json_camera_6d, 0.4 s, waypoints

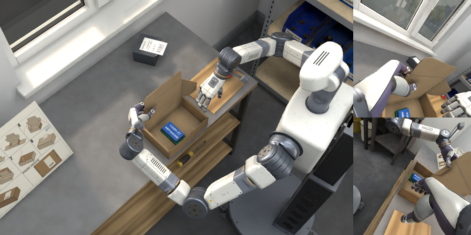R 150 -64 1904, 1 52 85, -72 59 -35, 81, tips 15 -1 124, 21 95 126, 4 95 125, -12 95 122, -27 92 108. L -101 -38 1795, 69 -38 62, 68 65 -35, 4, tips 14 -39 124, 20 -58 125, 5 -58 125, -12 -63 121, -28 -59 109. Base. Camera 2538, 1 -49 -87
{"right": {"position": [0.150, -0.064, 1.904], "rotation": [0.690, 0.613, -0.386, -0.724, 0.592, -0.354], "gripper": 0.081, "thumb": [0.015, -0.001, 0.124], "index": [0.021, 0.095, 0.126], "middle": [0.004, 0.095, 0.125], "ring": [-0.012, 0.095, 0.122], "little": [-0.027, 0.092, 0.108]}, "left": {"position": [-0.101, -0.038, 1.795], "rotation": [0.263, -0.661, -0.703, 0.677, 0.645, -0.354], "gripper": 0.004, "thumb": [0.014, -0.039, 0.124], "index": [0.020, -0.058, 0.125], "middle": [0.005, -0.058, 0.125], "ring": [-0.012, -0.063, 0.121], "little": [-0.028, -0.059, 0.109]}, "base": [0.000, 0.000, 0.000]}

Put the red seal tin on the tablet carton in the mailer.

{"right": {"position": [0.207, -0.137, 1.944], "rotation": [0.655, 0.648, -0.390, -0.756, 0.566, -0.329], "gripper": 0.081, "thumb": [0.015, -0.001, 0.125], "index": [0.021, 0.095, 0.126], "middle": [0.004, 0.095, 0.125], "ring": [-0.012, 0.095, 0.122], "little": [-0.028, 0.096, 0.106]}, "left": {"position": [-0.101, -0.038, 1.796], "rotation": [0.263, -0.662, -0.702, 0.677, 0.645, -0.355], "gripper": 0.000, "thumb": [0.014, -0.052, 0.119], "index": [0.021, -0.050, 0.122], "middle": [0.004, -0.052, 0.123], "ring": [-0.012, -0.063, 0.121], "little": [-0.028, -0.059, 0.109]}, "base": [0.000, 0.000, 0.000]}
